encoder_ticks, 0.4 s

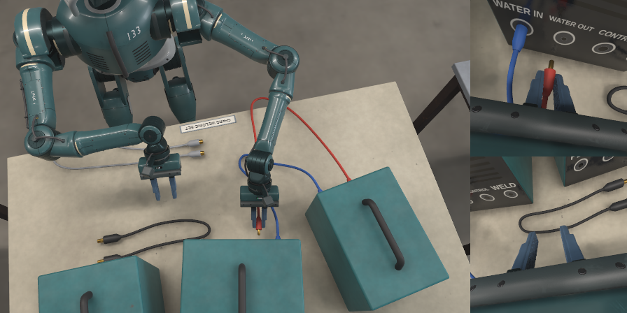R joints 82 4 -81 90 -137 97 85, 533 52 171, 62 -6 -78, -9 -100 0, 36. L joints 78 52 -89 81 -114 42 27, 653 301 80, 65 -14 -75, -21 -98 0, 16. Torso joints 355. Base. Camera 899 196 1323, -35 6 -93, 21 98 -2
2984,2091,1129,3071,493,3150,3014,36,2934,2639,1038,2975,754,2527,2354,16,355,0,0,2048

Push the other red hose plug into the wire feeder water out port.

2984,2091,1129,3071,493,3150,3014,36,2934,2624,1038,2954,754,2529,2349,0,355,0,0,2048
